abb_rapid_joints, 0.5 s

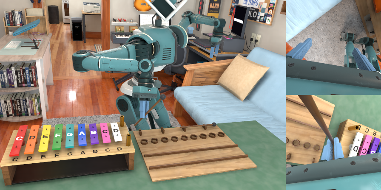R joints 98 119 -95 138 -115 89 -150, 253 -507 199, 22 -36 -91, -25 -92 30, 7. L joints 29 112 -16 128 114 -90 29, 283 387 294, 0 0 -100, 0 -100 0, 110. Torso joints 393. Base. Camera 691 -1311 704, -44 80 -41, 86 51 6
T_ROB_R: MoveAbsJ [98.0,119.1,-95.3,137.8,-115.5,88.6,-149.5], vmax, fine, tool0;
T_ROB_R: g_MoveTo 6.5;
T_ROB_L: MoveAbsJ [29.3,112.1,-15.6,128.0,114.5,-89.9,29.4], vmax, fine, tool0;
T_ROB_L: g_MoveTo 110.0;
Set_torso [392.6];
Set_base [0.0,0.0,0.0];

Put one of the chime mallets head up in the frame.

T_ROB_R: MoveAbsJ [105.4,128.3,-94.0,134.7,-119.7,80.7,-145.4], vmax, fine, tool0;
T_ROB_R: g_MoveTo 0.3;
T_ROB_L: MoveAbsJ [29.3,112.1,-15.7,128.1,114.4,-89.8,29.4], vmax, fine, tool0;
